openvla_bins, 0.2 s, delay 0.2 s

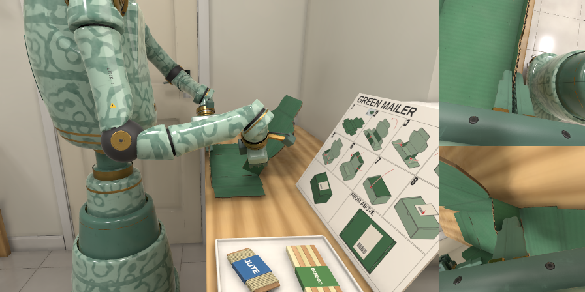R 111 48 821, 15 52 84, 4 84 -53, 0. L -36 8 1001, 11 95 -30, -99 10 -2, 3. Base. Camera 346, 0 -96 -29

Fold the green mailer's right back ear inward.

138 130 151 115 145 114 1 128 128 128 128 128 128 0 128 128 128
